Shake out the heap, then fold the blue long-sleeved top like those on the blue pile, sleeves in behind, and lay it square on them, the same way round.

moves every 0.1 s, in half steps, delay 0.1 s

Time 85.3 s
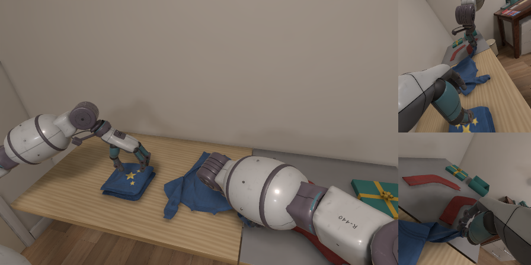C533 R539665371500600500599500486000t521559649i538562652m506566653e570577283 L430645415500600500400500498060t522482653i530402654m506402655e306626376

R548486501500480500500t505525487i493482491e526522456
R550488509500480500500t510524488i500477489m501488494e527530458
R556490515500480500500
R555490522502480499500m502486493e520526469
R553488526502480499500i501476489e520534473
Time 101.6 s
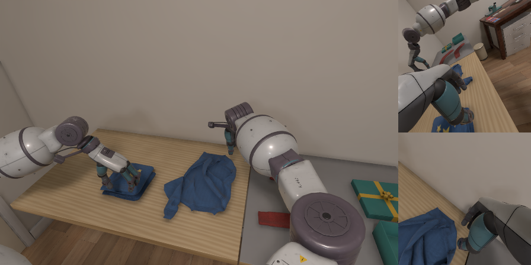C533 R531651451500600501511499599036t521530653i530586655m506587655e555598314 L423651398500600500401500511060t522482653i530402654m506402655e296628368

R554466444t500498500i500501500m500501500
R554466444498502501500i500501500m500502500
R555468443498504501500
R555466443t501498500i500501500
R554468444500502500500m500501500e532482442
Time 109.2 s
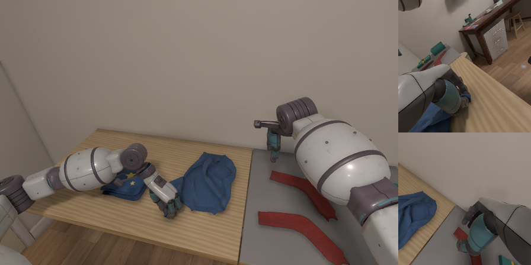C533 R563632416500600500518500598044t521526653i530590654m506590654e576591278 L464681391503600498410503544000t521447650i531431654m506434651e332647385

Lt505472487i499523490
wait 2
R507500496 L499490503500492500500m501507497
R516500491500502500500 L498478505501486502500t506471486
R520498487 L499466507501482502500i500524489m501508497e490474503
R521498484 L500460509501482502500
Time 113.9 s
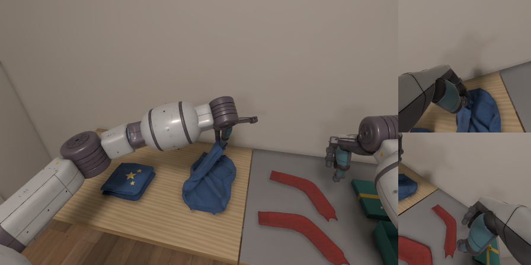C533 R605630389499600499523501597044t521526653i530590654m506590654e585596253 L520638440499600508512508401000t519445651i530433654m506433654e411608389

L544544492503486501500
L544546492503486501500
L541548491504484500500e560514472
L541550491504484500500e561512469
L538550491503486501500e555502468
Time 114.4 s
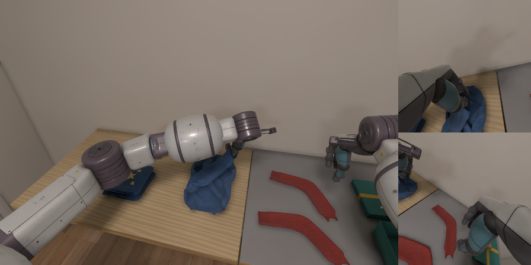C533 R605630389499600499523501597044t521526653i530590654m506590654e585596253 L532649438497599510526511404000t519445651i530433654m506433654e428612382

L534548491504486503500e554502466
L528540494505486502500e553508467
L523536492504486500500
L513520495
hold
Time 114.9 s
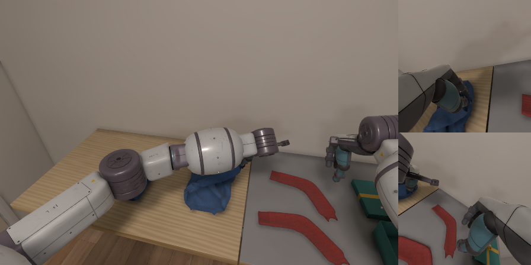C533 R605630389499600499523501597044t521526653i530590654m506590654e585596253 L540661436494599513539514409000t519445651i530433654m506433654e442615374

hold
hold
hold
hold
hold
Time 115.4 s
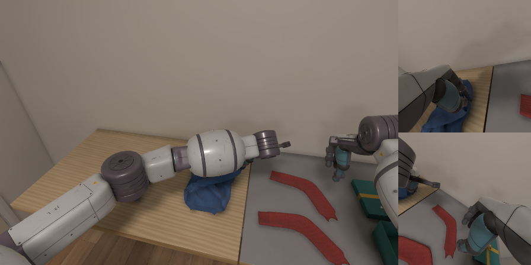C533 R605630389499600499523501597044t521526653i530590654m506590654e585596253 L541662436495599513540514409000t519445651i530433654m506433654e443615373

hold
hold
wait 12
L504504500
L510508497
L515510494
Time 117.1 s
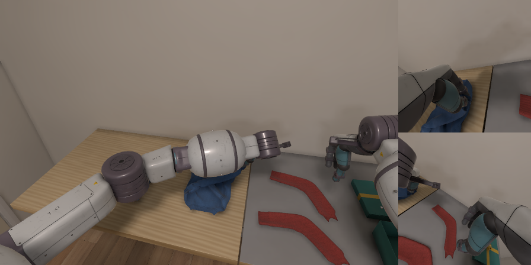C533 R605630389499600499523501597044t521526653i530590654m506590654e585596253 L541663436495599513540514409000t519445651i530432654m506433654e443615373

L518510495
L519512494
L519512492
L517512493
L518512495
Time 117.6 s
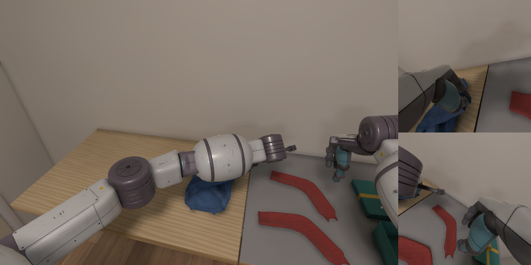C533 R605630389499600499523501597044t521526653i530590654m506590654e585596253 L546666434494599513540514409000t519445651i530432654m506433654e449617369

L514510497
L513508495
hold
hold
hold
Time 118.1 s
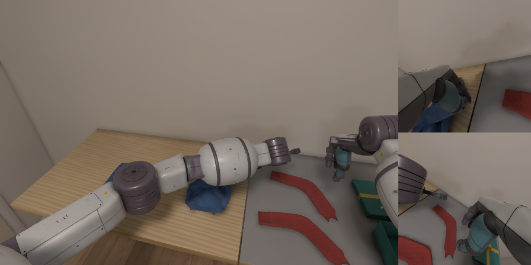C533 R605630389499600499523501597044t521526653i530590654m506590654e585596253 L549668434494599513540514409000t519445651i530432654m506433654e453618365

hold
hold
L495494507500498500500
L489490513500496500500
L484486520500496500500
L483486523500496500500
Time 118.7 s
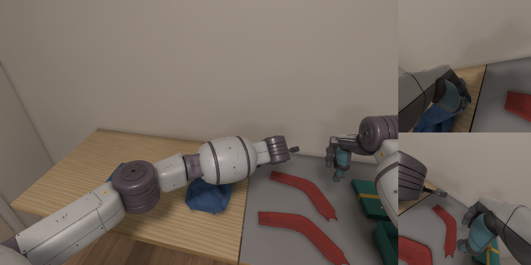C533 R605630389499600499523501597044t521526653i530590654m506590654e585596253 L548667435494599513541514410000t519445651i530432654m506433654e453618365

L479486528500496500500
L476488527500496500500
L475488529500496500500
L475490529500496500500
L472492529500496500500e487488514
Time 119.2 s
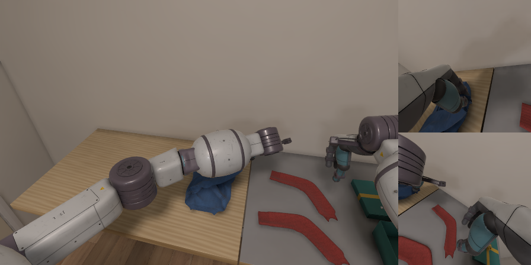C533 R605630389499600499523501597044t521526653i530590654m506590654e585596253 L542663442494599513544514411000t519445651i530433654m506433654e450616368

L472496529500496500500
L472498529501496502500
L470504528501496502500
L468508529503496501500
L465510532503494501500
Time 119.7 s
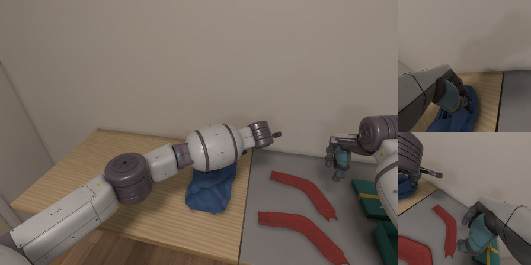C533 R605630389499600499523501597044t521526653i530590654m506590654e585596253 L535662450493599513547514413000t519445651i530433654m506433654e446615371

L464514531503494501500
L466516530503496501500
L470518525501496502500
L477518521501496502500
L481520519503496501500
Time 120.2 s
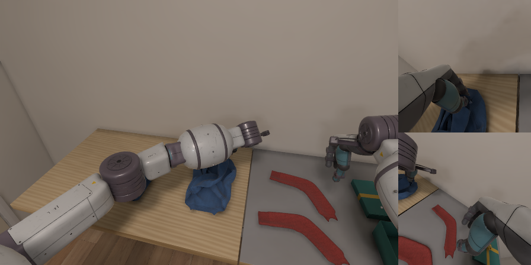C533 R605630389499600499523501597044t521526653i530590654m506590654e585596253 L525666458491599514551517415000t519445651i530433654m506433654e440617375

L484524518503496501500
L488528516500496500500
L489528513
L491526509500496500500
L493524508
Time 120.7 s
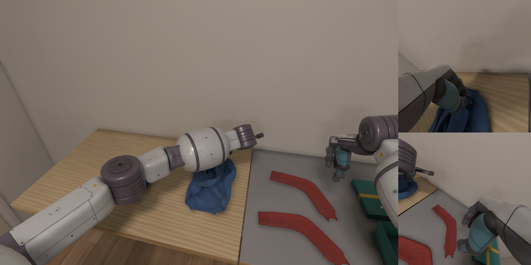C533 R605630389499600499523501597044t521526653i530590654m506590654e585596253 L521673462491599514553517417000t519445651i530433654m506433654e439621375

hold
L498504501
hold
L500500500
hold
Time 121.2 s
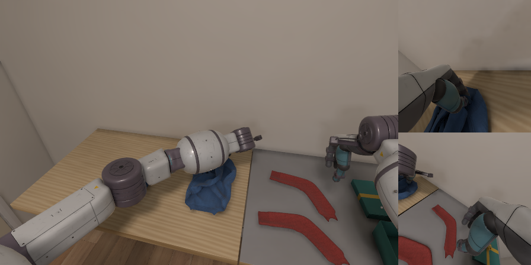C533 R605630389499600499523501597044t521526653i530590654m506590654e585596253 L520676463490598515554517418000t519445651i530433654m506433654e440623375

L503502501
L504504503
L504504503t506472487i499522490m500510495
Lt504485494i499513494m500505497
Lt503502501i501502499m500499500
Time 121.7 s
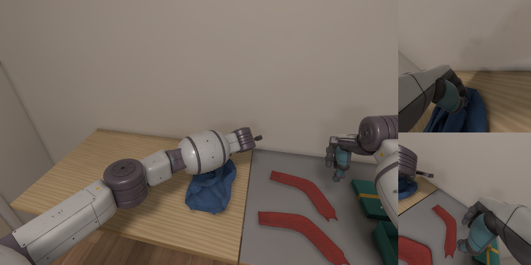C533 R605630389499600499523501597044t521526653i530590654m506590654e585596253 L521676464490598514554517418000t517446651i527432654m505433654e441623374

Lt504509503i503497500m501496501
Lt504511503m500496501
Lt503510502i500497500
Lt501505500i500497500m500498500
Lt500503500i500497501m500498500
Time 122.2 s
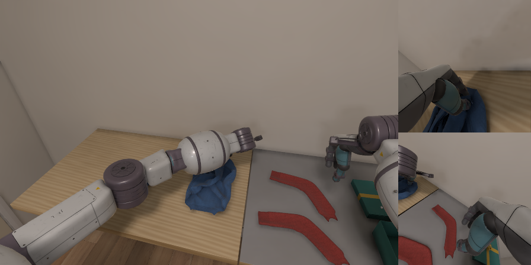C533 R605630389499600499523501597044t521526653i530590654m506590654e585596253 L521676464490598515554517418008t522457654i530429654m506428655e442623374

hold
Li500499500
Lt500502500i500498500m500497500
Lt500503500i500497500m500497500
L501502502i500497500m500497500
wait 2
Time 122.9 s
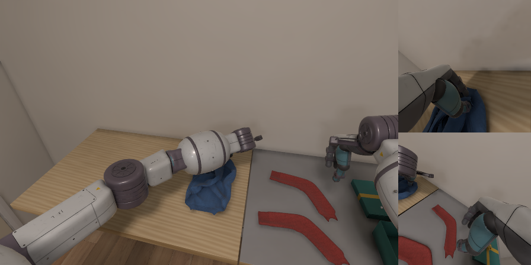C533 R605630389499600499523501597044t521526653i530590654m506590654e585596253 L521677464490598515554517418017t522461653i530424655m506424655e442623374

hold
Lt500502500i500498500m500498500
Lt500503500i500497500m500497500
hold
hold
Lt500502500i500498500m500498500
Lt500503500i500497500m500497500
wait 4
Lt500502500i500498500m500498500
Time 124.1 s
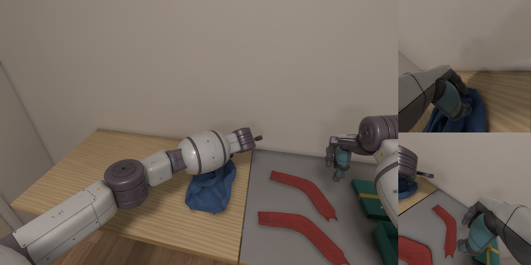C533 R605630389499600499523501597044t521526653i530590654m506590654e585596253 L521677464490598515554517418030t521467653i530417655m506417655e442623374

Lt500503500i500497500m500497500
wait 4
L500494500t500501500m500499500
L499486498e500486504
L497476499t500502500i500499500
L496464497
R498500501 L495458496i500498500m500499500
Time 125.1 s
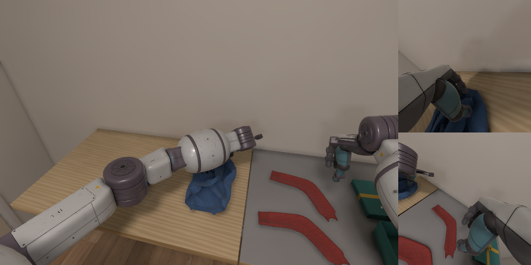C533 R605630389499600499523501597044t521526653i530590654m506590654e585596253 L521674464490598515554518418035t521470653i530414655m505414655e441621374

R496500502 L494456497
R492500502t500499500i500501500m500501500 L492460498498504501500t500501500m500498500
R487502505 L491466496497514499500
R483502507 L485470492496524500500t500502500i500499500
R477502508500498500500 L475470491496526500500e417478545
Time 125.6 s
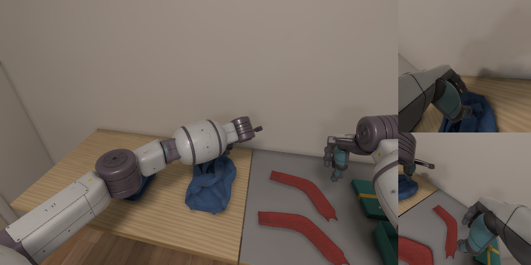C533 R603630389499600499523501597045t521526653i530591654m506591654e585596253 L520663463491599515551517415039t521471653i530413655m505412655e435616379

R471500509t500499500 L469470489495526498500i500499500
R469502510 L465470485495526498500
R465502512 L458470482494526501500i500499500m500499500
R464504513500498500500e498494508 L453470480494526501500
R459504513i500501500m500501500e498494508 L448470480495526498500t501501500i500499500m500499500
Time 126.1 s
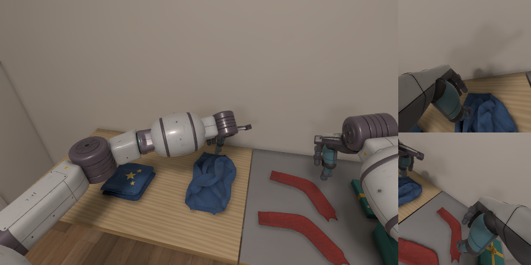C533 R597631392499600499522501598046t521525653i530591654m506591654e584596255 L512656459494599513531515406041t521473653i530411655m505412655e412611390

R456504515e497494511 L446470479495526498500
R452504517e496494514 L442472477493526499500t500502500i500499500m500499500
R454504516500498500500e496494514 L439476476493526499500t500501500
R454504516e496494514 L437474475494528501500t500501500i500499500m500499500
R452506517 L436474474494528501500t500501500
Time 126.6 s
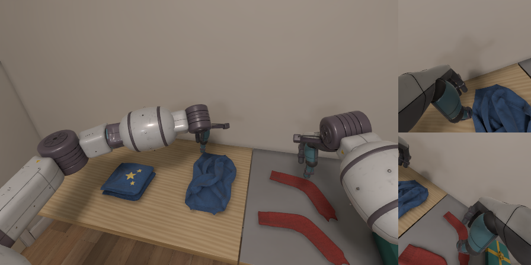C533 R584632396500600499521501598047t521525653i530592654m506592654e584594258 L496647453497599510505510401044t521474653i530410655m505410655e386609395

R450504518t500499500 L436474474493526499500i500499500m500499500
R450506516500498500500 L434478474493526499500t500501500e406498499
R452504517 L432480475494526501500t500501500i500499500m500499500e409496495
R452504517 L434480474494526501500t500501500e411496491
R452504517t500499500i499501500m500501500 L436480474495526498500t500501500i500499500m500499500e416498489
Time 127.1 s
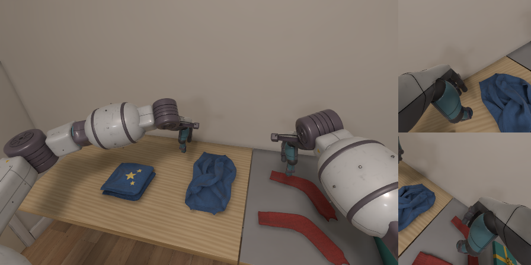C533 R571633401500600500520500598047t521524653i530592654m506592654e582593263 L479641445498600507479506402046t521475653i530409655m505409655e361608396

R454504516 L437480475495526498500t500501500
R458504514500498500500i500501500 L437484477494526501500t500502500i500499500m500499500
R459504513 L440486478494526501500t500501500
R462504514t500499500 L446490479493526499500t500501500i500499500m501499500
R464504513501498502500 L448490480493526499500
